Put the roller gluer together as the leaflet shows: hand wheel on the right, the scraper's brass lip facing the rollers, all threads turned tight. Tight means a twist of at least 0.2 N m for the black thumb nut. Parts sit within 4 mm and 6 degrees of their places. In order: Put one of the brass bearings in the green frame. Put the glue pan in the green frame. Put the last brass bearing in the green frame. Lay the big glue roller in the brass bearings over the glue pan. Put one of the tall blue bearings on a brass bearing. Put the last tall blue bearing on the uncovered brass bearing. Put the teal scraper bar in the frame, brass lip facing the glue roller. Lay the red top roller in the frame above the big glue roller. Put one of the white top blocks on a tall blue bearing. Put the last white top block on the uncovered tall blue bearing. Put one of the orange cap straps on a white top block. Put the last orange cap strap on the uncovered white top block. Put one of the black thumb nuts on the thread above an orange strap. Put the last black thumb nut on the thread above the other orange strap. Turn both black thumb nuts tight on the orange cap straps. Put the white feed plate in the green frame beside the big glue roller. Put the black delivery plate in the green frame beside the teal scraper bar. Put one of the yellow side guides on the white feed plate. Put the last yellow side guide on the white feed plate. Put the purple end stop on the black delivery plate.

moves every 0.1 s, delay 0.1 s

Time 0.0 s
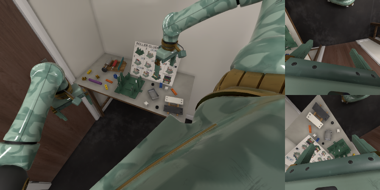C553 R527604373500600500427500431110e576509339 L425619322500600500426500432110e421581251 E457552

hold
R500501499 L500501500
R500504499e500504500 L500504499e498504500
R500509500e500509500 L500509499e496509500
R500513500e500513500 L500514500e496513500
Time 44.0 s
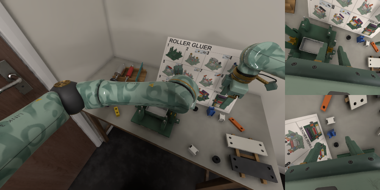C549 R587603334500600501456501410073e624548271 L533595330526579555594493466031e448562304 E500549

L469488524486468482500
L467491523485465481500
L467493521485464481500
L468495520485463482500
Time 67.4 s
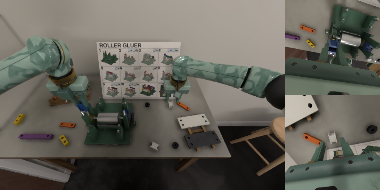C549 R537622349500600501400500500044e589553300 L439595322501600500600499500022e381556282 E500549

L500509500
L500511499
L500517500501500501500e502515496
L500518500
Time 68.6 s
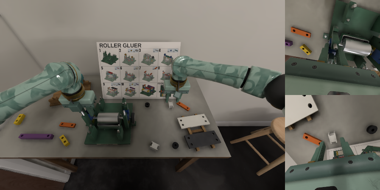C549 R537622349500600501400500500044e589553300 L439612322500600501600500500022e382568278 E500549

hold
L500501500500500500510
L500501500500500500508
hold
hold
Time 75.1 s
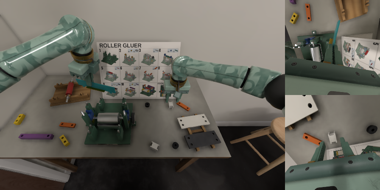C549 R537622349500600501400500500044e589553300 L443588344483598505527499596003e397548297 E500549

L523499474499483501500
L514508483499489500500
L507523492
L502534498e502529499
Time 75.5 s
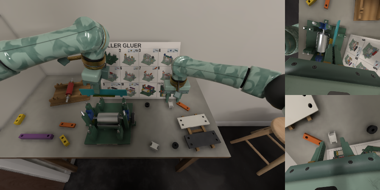C549 R537622349500600501400500500044e589553300 L453588333480598500501500600003e400540300 E500549

L500537499500500500500
L500534499
L500527499
L501518499
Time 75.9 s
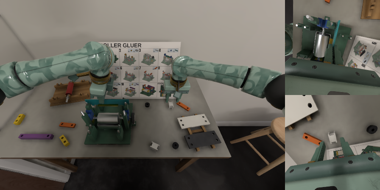C549 R537622349500600501400500500044e589553300 L454604332480598500500500600003e401552299 E500549

L501509500
hold
hold
L500498499
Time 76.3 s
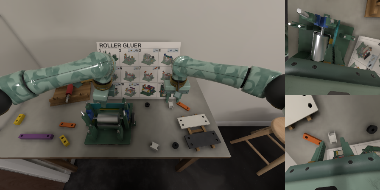C549 R537622349500600501400500501044e589553300 L454609333480598500500500600003e402556298 E500549

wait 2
L499500498
L499503497
L499505497
L500507498
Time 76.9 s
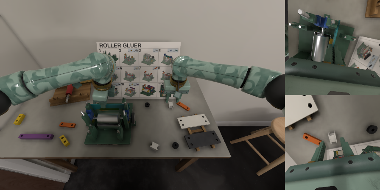C549 R537622349500600501400500500044e589553300 L454610332480598500500500600003e401557298 E500549

L500509499
L500510499
L500508500
L500504500
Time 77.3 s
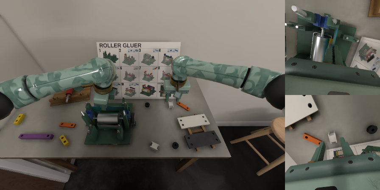C549 R537622349500600501400500500044e589553300 L454614332480598500500500600003e401560297 E500549

hold
L500499499
hold
hold
L500500500500500501510
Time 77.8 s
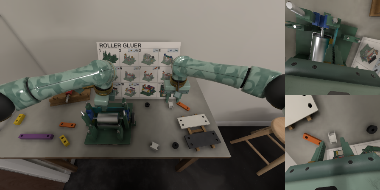C549 R537622349500600501400500500044e589553300 L454615332480598500500500600003e401560297 E500549

hold
hold
hold
L500497499
L500487499
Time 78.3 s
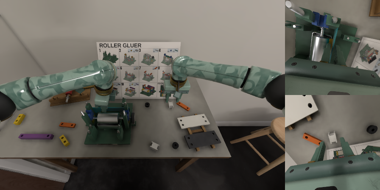C549 R537622349500600501400500500044e589553300 L454615332479598500500500600013e402560297 E500549

L499476500500500499500
L497471501500504499500
L492471504500509499500e493487499
L482478511500513499500
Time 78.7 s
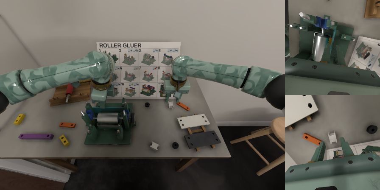C549 R537622349500600501400500500044e589553300 L453607332480598501503500600013e400554298 E500549

L472488518500516499500
L464497523500520499500
L460502526500524499513
L459505526501525499500
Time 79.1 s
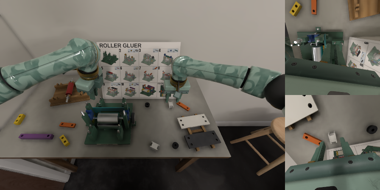C549 R537622349500600501400500500044e589553300 L442601340483598505527500596013e394555294 E500549

L461506525502525499521
L462507525502525500500
L463507524502524501511
L463507524502524501500
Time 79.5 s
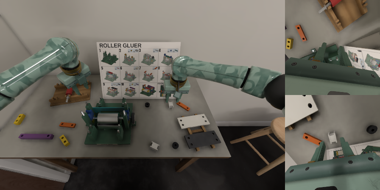C549 R537622349500600501400500500044e589553300 L424603351488598512562498579037e389562287 E500549

L463507524503524501500
L464508524503523502500
L465508524503522503500
L465509524504521502500
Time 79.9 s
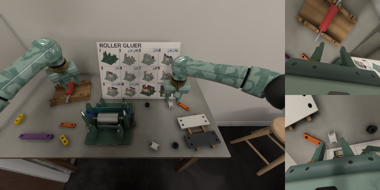C549 R537622349500600501400500500044e589553300 L408606362491598519585498552048e388566285 E500549

L465511523504519502500
L473513517503515502500
L484513511502510502500
L493509505
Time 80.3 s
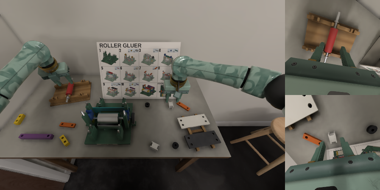C549 R537622349500600501400500500044e589553300 L394611371495597524597499526048e390566286 E500549

L499503502501501501500
hold
L501499500501500500500
hold
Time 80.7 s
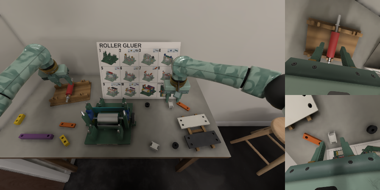C549 R537622349500600501400500500044e589553300 L392614373494597525598500522048e391567287 E500549

R500501499 L500500499
R500506499 L501506500
R500512499 L502514500
R500516500 L502520500
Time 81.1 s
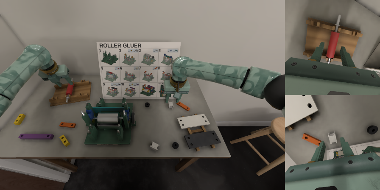C549 R537623349500600501400500500044e589554300 L392615373495596526598500522048e391567287 E500549

R500516500 L501521500
R500511499 L501517499
R499506499 L500510499
R499504499 L500505500
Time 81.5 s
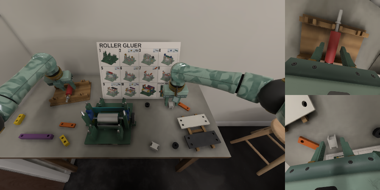C549 R537630349500600501400500501044e587558300 L393624373495597526598500522048e393570286 E500549

R500502500 L500503500
hold
hold
R500499499500500500460 L500499499500500500460
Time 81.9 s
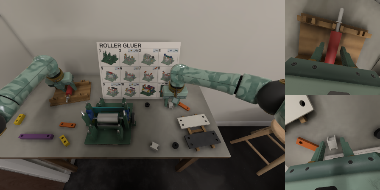C549 R537631349500600501400500501044e587558300 L392626373495596526598500522048e393571287 E500549

R500499499500500500460 L500499499500500500460
R500500500501500500461 L500500500500500500461
hold
R500500499500500500500
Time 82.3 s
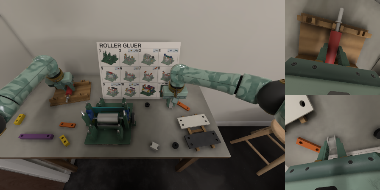C549 R537631349500600501400500501022e587558300 L392625373495596526598500522028e393571287 E500549

hold
hold
L500487499
L500474499500499500500
L503469497500496499500
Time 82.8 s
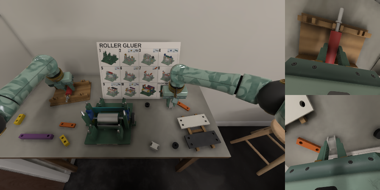C549 R537631349500600501400500501022e587558300 L392624373495597526598500522028e393570286 E500549

L507470493499491499500
L515475488498485499500
L521479483498479499500
L525482480498476499500
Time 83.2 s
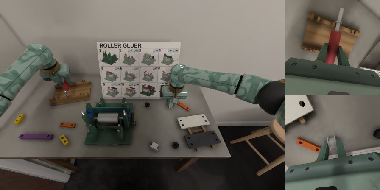C549 R537631349500600501400500501022e587558300 L396612370492597523594499535028e390567286 E500549

L527484479497474498500
L527486479498472499500
L527487479498472500500
L528488479499472500500
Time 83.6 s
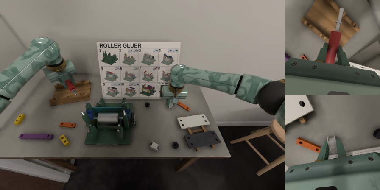C549 R537631349500600501400500501022e587558300 L407605361486598517573499568028e389566286 E500549

L528489479499472500500
L528489478499471501500
L530489477500471502500
L532489475501472503500
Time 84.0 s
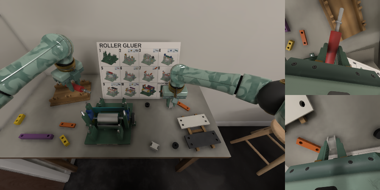C549 R537631349500600501400500501022e587558300 L421600351479598507533500594028e390558290 E500549

L534488474501475503500
L540487471500482502500
L546487467499491501500
L549488465499496500500
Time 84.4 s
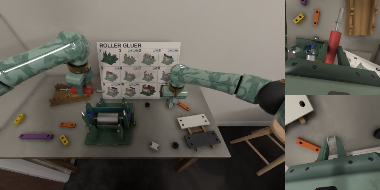C549 R537631349500600501400500501022e587558300 L434596340474597502503499600028e393550294 E500549

L548491465e521486514
L541499470e521494512
L532508477500500500500
L520517486
